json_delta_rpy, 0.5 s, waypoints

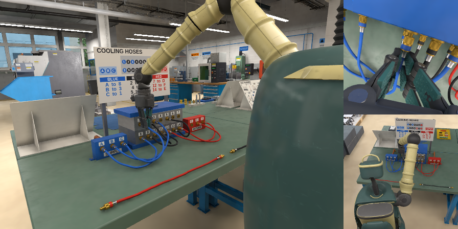R 768 -257 137, 0 0 -100, -24 -97 0, 9. Base. Camera 73 458 391, 59 -78 -21, -80 -59 -3

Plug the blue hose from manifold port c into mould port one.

{"arm": {"position": {"x": 11.7, "y": -2.1, "z": 0.0}, "rotation": {"roll": 0.0, "pitch": -0.4, "yaw": 0.1}, "grip": 0.04}, "base": {"forward": -0.1, "left": 0.0, "turn_left": 0.0}}
